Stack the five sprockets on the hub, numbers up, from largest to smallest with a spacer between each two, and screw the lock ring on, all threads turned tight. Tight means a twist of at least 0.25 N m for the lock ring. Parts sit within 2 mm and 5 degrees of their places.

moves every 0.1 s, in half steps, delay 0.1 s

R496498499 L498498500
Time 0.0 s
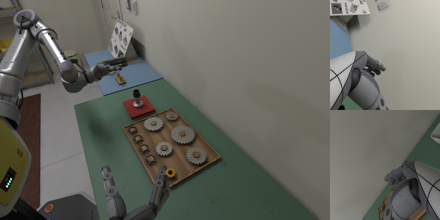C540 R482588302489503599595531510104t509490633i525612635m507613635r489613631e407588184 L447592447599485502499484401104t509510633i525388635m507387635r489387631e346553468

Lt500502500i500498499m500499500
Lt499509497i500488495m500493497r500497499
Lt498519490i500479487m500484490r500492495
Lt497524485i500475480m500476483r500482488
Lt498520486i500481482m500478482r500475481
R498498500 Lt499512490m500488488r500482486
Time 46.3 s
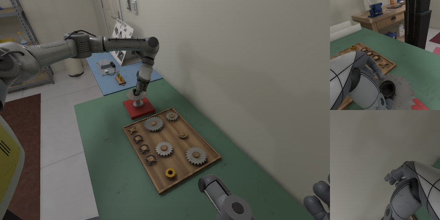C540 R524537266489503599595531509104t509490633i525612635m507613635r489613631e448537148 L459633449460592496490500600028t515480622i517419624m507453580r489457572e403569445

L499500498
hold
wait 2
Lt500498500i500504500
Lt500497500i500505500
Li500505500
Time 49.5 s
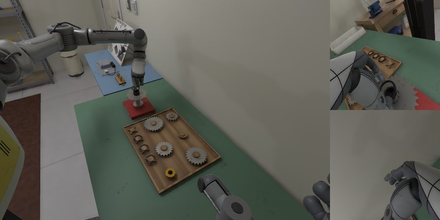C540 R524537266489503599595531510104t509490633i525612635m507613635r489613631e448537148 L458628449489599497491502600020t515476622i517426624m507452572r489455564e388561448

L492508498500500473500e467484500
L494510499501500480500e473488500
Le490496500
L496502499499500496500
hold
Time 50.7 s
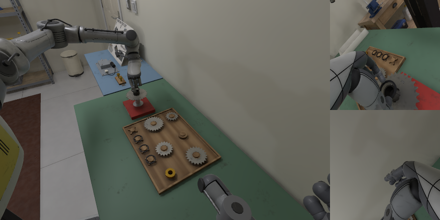C540 R524537266489503599595531509104t509490633i525612635m507613635r489613631e448537148 L458630448507600497492504600020t515476622i517427624m507452572r489455564e378557448

hold
L502502499503498507500
L504506499503498515500
L504508499503498513500
L502508499
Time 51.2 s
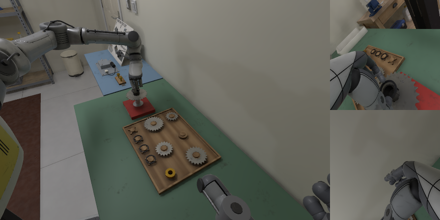C540 R524537266489503599595531509104t509490633i525612635m507613635r489613631e448537148 L459632448500600498491502600020t515476622i517427624m507452572r489455564e381559448

L500504498
hold
hold
L500500500
L498502501
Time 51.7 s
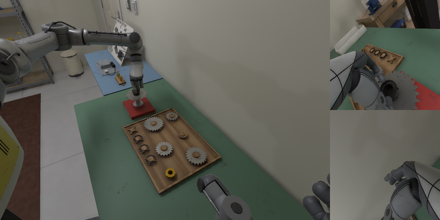C540 R524537266489503599595531509104t509490633i525612635m507613635r489613631e448537148 L459633448499600499490501600020t515476622i517427624m507452572r489455564e382560448

L496502501
L494500499
L495500495
L497498495
L499498496
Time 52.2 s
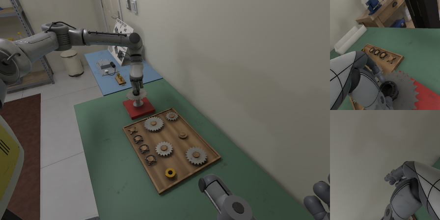C540 R524537266489503599595531509104t509490633i525612635m507613635r489613631e448537148 L459633448499600499490501600021t515477622i518427623m507452572r489455564e382560448

L500498498t500495499i500502499m500500499r500499500
L500500500
L498504500
L499508498
L497512497
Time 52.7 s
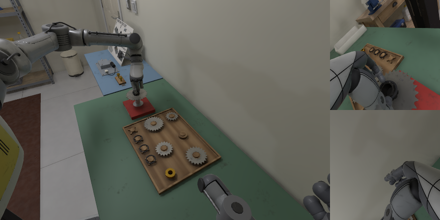C540 R524537266489503599595531509104t509490633i525612635m507613635r489613631e448537148 L459633449499600499490501600020t515476622i517427623m507452571r489455564e382561448

L497518497
L499522498
L498526500i500504500
hold
hold
